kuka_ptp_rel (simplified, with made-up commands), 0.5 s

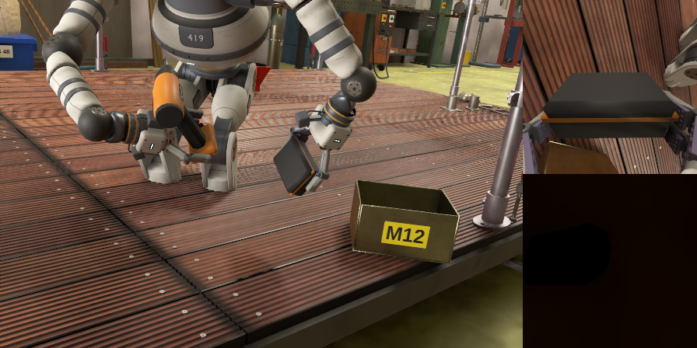R joints 87 11 102 58 138 75 105, 350 104 215, -58 80 -16, 73 42 -55, 108. L joints 140 4 -39 96 65 -64 45, 351 328 175, -24 -42 -87, -76 -47 44, 111. Torso joints 160. Camera 1411 398 502, -94 -14 -31, -17 98 9

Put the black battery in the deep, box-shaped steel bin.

R: PTP_REL {A1 3.78, A2 3.93, A3 -6.39, A4 9.85, A5 -7.03, A6 1.51, A7 4.79}
R: GRIP(92.6)
L: PTP_REL {A1 -0.62, A2 5.55, A3 -12.76, A4 3.48, A5 3.28, A6 6.74, A7 4.34}
L: GRIP(101.7)
